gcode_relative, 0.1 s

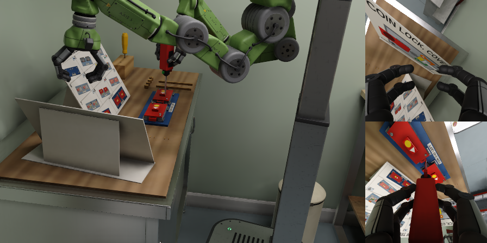R 455 36 208, 19 46 -87, -93 37 0, 35, tips 19 -26 146, 18 25 146, -18 25 146, -18 -26 146. L 522 558 265, 11 9 -99, 75 65 14, 45, tips 18 31 131, 18 -30 131, -18 -30 131, -18 29 130. Base. Camera -54 1448 621, 26 -87 -41, -95 -32 6

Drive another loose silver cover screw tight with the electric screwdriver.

T1 G91 G1 X6.1 Y13.2 Z1.2 A0.4 B0.1 C4.7 S19.8
T2 G91 G1 X0.0 Y0.0 Z0.0 A0.0 B0.0 C0.0 S44.6
